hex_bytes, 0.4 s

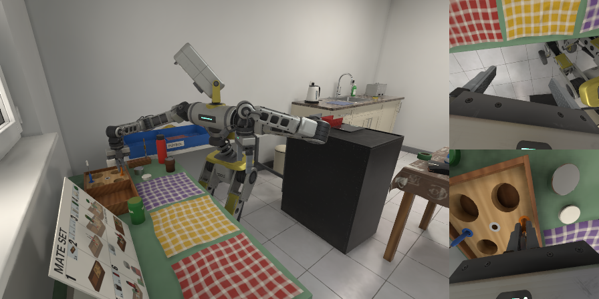R -566 512 1076, 0 100 0, 85 0 52, 10. L 72 350 776, 0 100 -1, -21 1 98, 110. Base. Camera 592, 0 35 94, 100 1 0

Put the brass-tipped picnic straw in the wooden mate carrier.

8017FE804800800800BF6800800800800800800000800800800
